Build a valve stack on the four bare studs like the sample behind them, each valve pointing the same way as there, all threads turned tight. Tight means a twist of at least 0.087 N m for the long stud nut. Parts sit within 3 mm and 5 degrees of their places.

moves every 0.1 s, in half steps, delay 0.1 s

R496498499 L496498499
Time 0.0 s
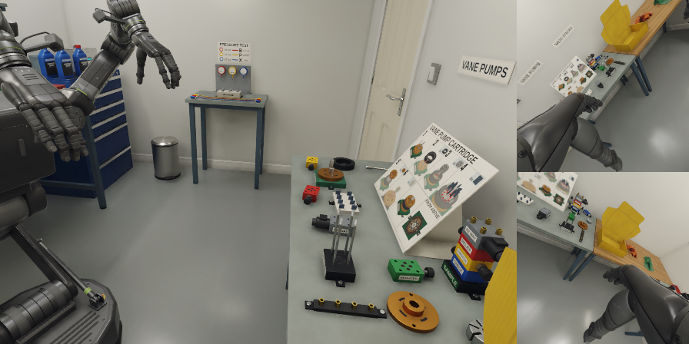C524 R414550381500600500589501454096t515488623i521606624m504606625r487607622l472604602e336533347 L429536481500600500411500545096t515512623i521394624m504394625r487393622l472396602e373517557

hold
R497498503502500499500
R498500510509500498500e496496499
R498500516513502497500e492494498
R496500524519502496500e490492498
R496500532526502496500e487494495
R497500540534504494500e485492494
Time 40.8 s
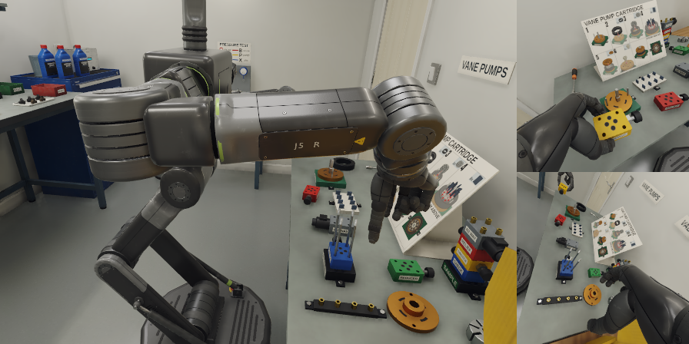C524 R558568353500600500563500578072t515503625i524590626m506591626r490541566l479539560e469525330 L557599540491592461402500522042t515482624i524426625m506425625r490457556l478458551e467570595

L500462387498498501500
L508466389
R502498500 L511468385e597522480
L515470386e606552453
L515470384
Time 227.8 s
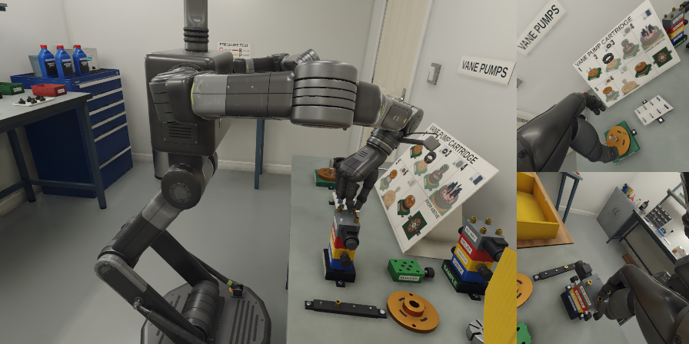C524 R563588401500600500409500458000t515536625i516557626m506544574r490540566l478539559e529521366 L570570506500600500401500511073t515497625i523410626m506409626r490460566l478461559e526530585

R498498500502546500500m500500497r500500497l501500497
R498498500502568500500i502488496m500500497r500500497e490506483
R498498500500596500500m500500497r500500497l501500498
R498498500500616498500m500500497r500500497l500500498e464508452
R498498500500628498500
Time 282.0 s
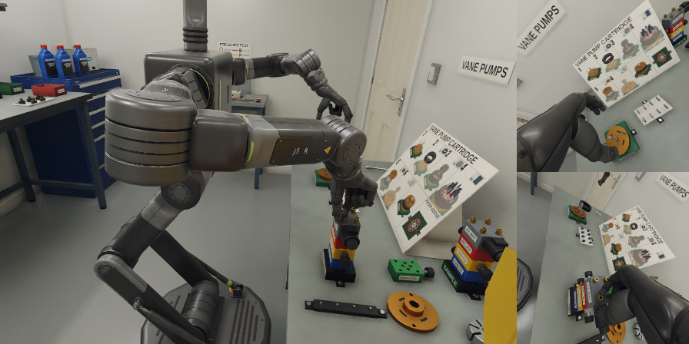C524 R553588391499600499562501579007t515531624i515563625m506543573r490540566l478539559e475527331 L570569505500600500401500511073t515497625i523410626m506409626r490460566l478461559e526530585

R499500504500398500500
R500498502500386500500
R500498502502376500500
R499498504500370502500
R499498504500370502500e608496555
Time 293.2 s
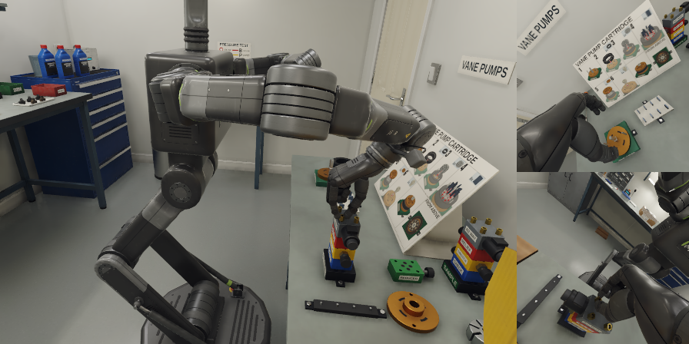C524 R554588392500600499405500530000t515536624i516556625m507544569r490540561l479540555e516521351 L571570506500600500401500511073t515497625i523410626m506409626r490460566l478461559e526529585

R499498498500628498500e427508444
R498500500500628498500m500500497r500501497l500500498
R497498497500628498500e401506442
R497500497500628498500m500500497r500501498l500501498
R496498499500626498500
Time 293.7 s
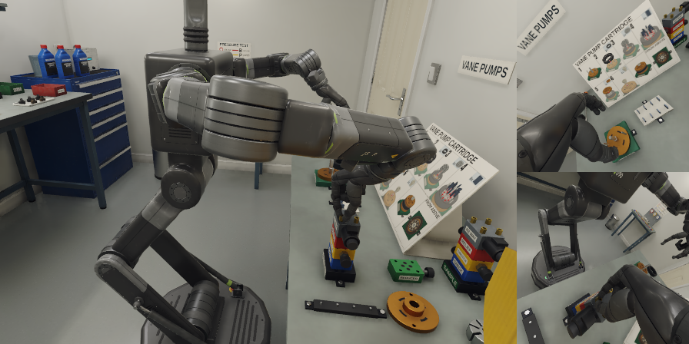C524 R554588391499600499479501598000t514537624i516557625m507544565r490541558l479540552e495523337 L570569506500600500401500511073t515497625i523410626m506409626r490460566l478461559e526529585

R496500499500622498500m500501498r499501499l500501499e397508465
R496498499500610498500
R496498501500596498500
R496498501499588498500r500501499l500501500
R498500501499584498500
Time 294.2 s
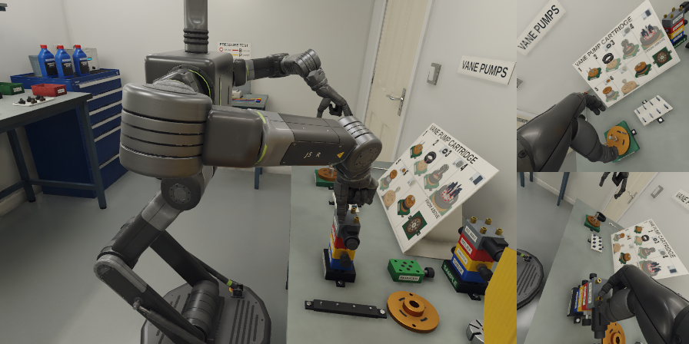C524 R554588391499600500563501578000t514537624i516558625m507545563r490542556l478541551e476525331 L570569505500600500401500511073t515497625i523410626m506409626r490460566l478461559e526530585

R496500501499582498500
R496498501499582498500e486518497 Le498500500
R498498501499584498500
R498500501499588498500
R498498501499592498500
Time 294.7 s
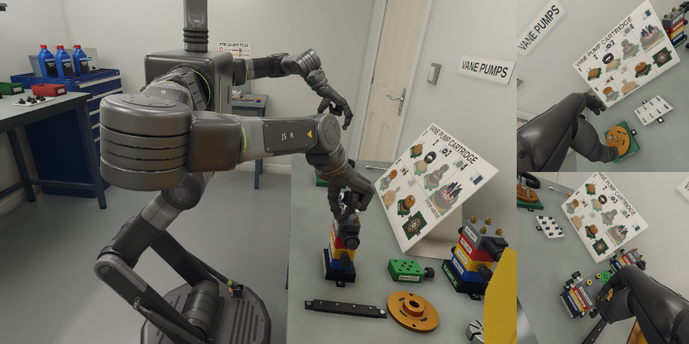C524 R554588391499600501598501520000t515538624i516558625m507545563r490543556l478542551e474528331 L570569505500600500401500511073t515497625i523410626m506409626r490460566l478461559e526530585

R498498501498602500500
R498498501498610500500
R497498503498618500500
R500498502496624499500e638478561
R500498502496628499500
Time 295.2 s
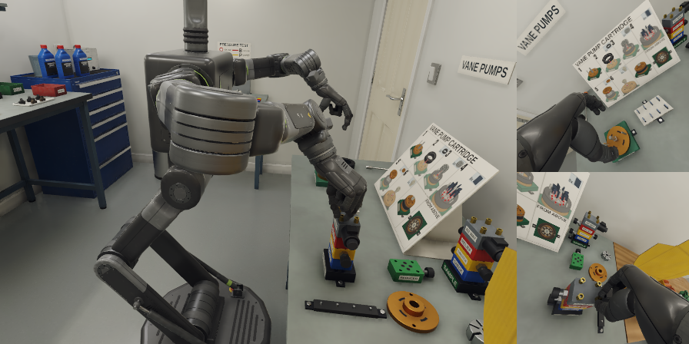C524 R553588391500600502575501434000t515537624i516557625m507545563r490543556l478542551e498524338 L570569505500600500401500511073t515497625i523410626m506409626r490460566l478461559e526530585

R499498504496628501500
R497498503498614501500e589454575
R498498501498592501500e563434564
R498496500496560499500
R498496501498528500500
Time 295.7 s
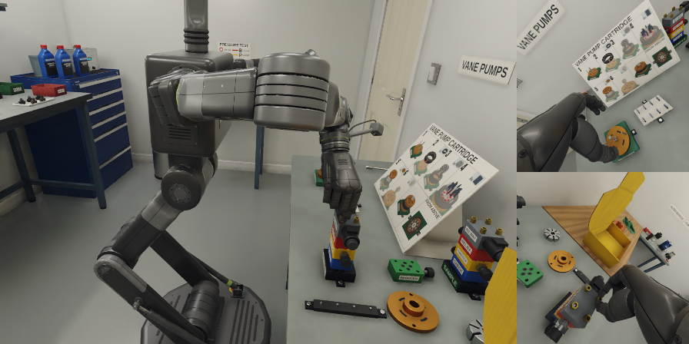C524 R553588391500600500501500400000t515537624i516557625m507545563r490543556l478542551e517516353 L571569506500600500401500511073t515497625i523410626m506409626r490460566l478461559e526530585

hold
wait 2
Rt501506498i501494498
Rt500501500i500499500
R498496500500492500500t500499500i500501500e498490501
R498496500500478500500t500498500i500501500
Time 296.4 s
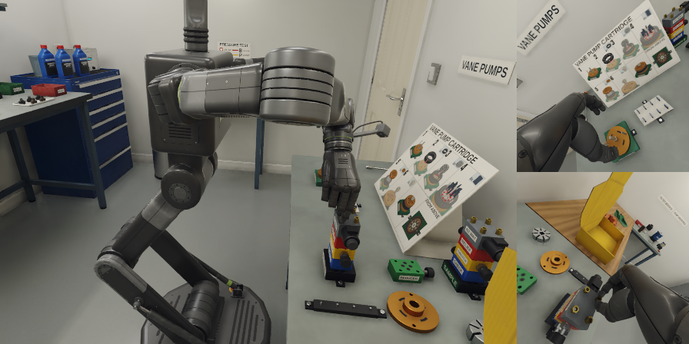C524 R553588391500600500498500400000t515536624i516558625m507545563r490543556l478542551e517516354 L570570506500600500401500511073t515497625i523410626m506409626r490460566l478461559e526530585

R498496500500454500500t500498500i500502500
R498498500500432500500t500497500i499502500
R499498498500404500500
R499500498500384500500i500501500m500500502r500499501l500499501e412504436
R497500497500374500500t500499500i500501500m500501503r500498503l500500503
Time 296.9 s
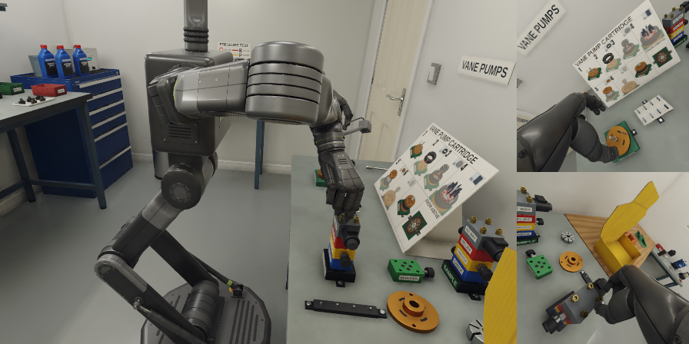C524 R554588391500600500548500412005t515533624i515561626m507545563r490543556l478542551e506515345 L571570506500600500401500511073t515497625i523410626m506409626r490460566l478461559e526530585

R496498499500372500500t500499500i500501500m500500505r500498506l501498505
R498498500500380500500i500501500m500498507l500499503
R498498500500388500500m500499506l501498504e380536453
R500498500500398500500m499499505r500500502
R502498500502408499500r500500502l501499503
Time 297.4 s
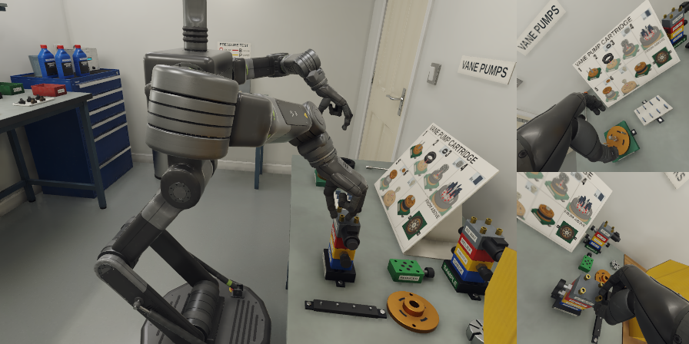C524 R553588391499600499600501492006t515532624i516562626m507544571r490540562l478539557e479522332 L570569505500600500401500511073t515497625i523410626m506409626r490460566l478461559e526530585

R502498500502416500500r500500502
R502498499502420500500m500500501r500500502l500500502e473520494
R502498500500418500500r500500502
R500500500500418498500e506514499
R500498500500416498500
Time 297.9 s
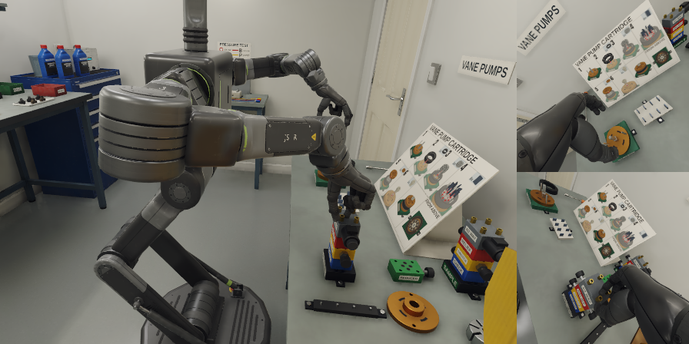C524 R553588391499600499582501558006t515532624i516562626m506543574r490540566l478539560e474526331 L570569505500600500401500511073t515497625i523410626m506409626r490460566l478461559e526530585

R500500500500410500500e536514504 Le500500498
R500498502500404500500
R499500504500394502500e572514517 Le500500498
R499496504500382500500
R499498504501374502500
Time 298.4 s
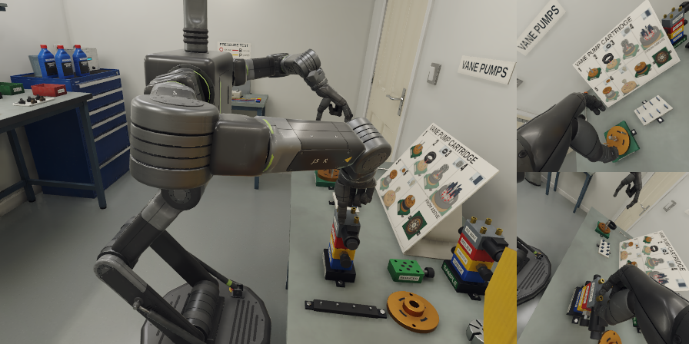C524 R554588391500600499527501596006t515532624i516562626m506543574r490540566l478539560e483528333 L570569505500600500401500511073t515497625i523410626m506409626r490460566l478461559e526530585

R499498504502370500500e608496546
R499498504500370500500
R500498502498370500500e597488558
R498500501498370501500e592486563
R498498500498370501500
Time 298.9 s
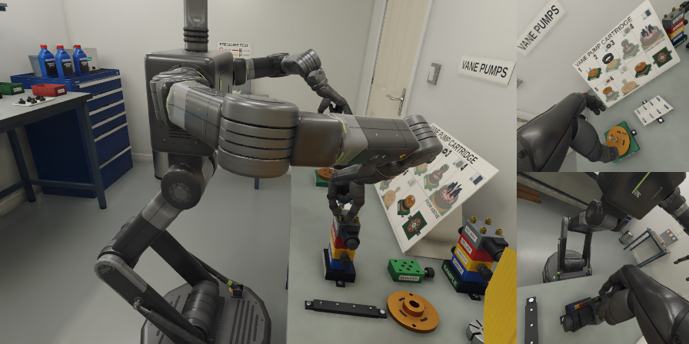C524 R554588392500600501422500563006t515532624i516562626m506543574r490540566l478539560e511527346 L570570505500600500401500511073t515497625i523410626m506409626r490460566l478461559e526530585

R498498500498370500500e563486554
R498498500498370500500e548464548
R498498500498378500500e535448543
R499496498498398500500e521448532
R497498497498428500500
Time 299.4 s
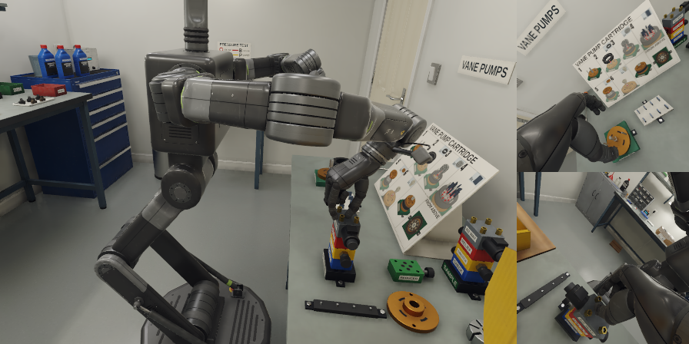C524 R554588392500600500406500465006t515532624i516562626m506543574r490540566l478539560e521520357 L571569506500600500401500511073t515497625i523410626m506409626r490460566l478461559e526530585

R499498498498464500500
hold
R498498500500500500500
hold
Rt500502500i500497500
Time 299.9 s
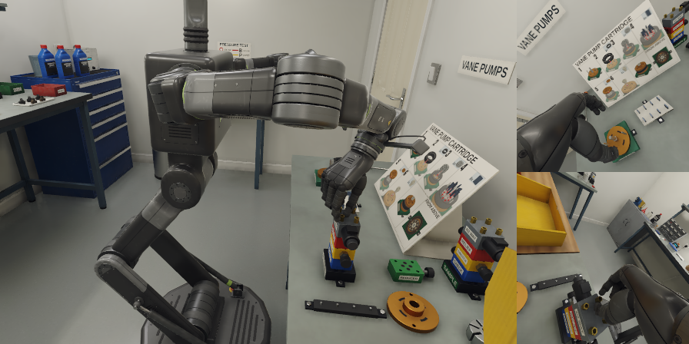C524 R553588391500600500417500444006t515532624i516562626m506543574r490540566l478539560e522518358 L571570506500600500401500511073t515497625i523410626m506409626r490460566l478461559e526530585

Rt500504500i500495500
R498498500500504498500i500494500
Rt500504500i500494500
R498498500502506500500t500504500i500497500
Rt501501500i501496499
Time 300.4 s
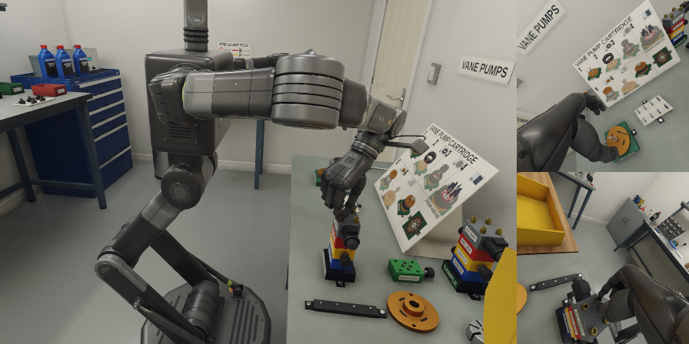C524 R553588392500600500416500446000t515535624i516558626m506543574r490540566l478539560e522518357 L570570506500600500401500511073t515497625i523410626m506409626r490460566l478461559e526530585

Rt501505498i501492497m500500499r500500499l501500498
R498500500500510500500t501510496i502488495m500500497r500500497l501500497
R498500500500522498500t501511496i502488495
R500498500500546498500i502488496m500500497r500500497l501500497
R500498500500568500500m500500497r500500497e490504489
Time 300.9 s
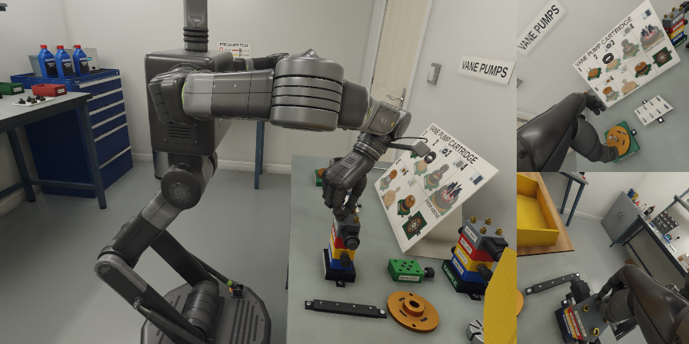C524 R553588391500600500409501460000t514536624i516556625m506543571r490540563l479539557e521519356 L570570506500600500401500511073t515497625i523410626m506409626r490460566l478461559e526530585

R498498500500594500500m500500497l501500498
R498498500500614500500t502510497m500500497r500500497l500500498e469508468
R498498500500626500500
R498500500500628500500m500500497r500501497l500500498e437510446
R499500498500628498500
